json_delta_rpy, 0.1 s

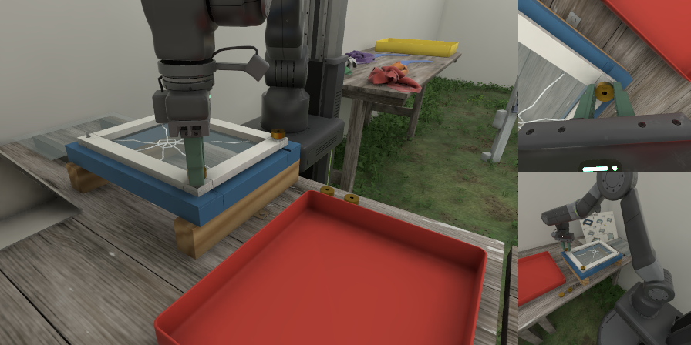R 614 185 121, 0 0 -100, 75 67 0, 25. Base. Camera 905 496 336, -73 -51 -46, -58 82 1

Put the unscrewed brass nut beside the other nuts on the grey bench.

{"arm": {"rotation": {"roll": 0.0, "pitch": 0.0, "yaw": 12.8}, "grip": 0.00}}
